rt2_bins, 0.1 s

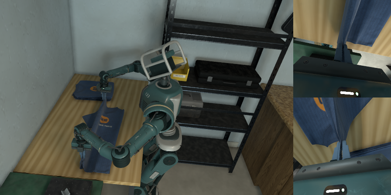R 459 -317 921, 0 0 -100, 100 -2 0, 4. L 465 303 921, 1 0 -100, -100 0 -1, 3. Base. Camera 148 1272 2025, -2 -83 -55, -99 -4 9

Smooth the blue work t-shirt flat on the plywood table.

0 120 128 136 128 128 128 252 120 128 136 128 128 128 251 128 128 128
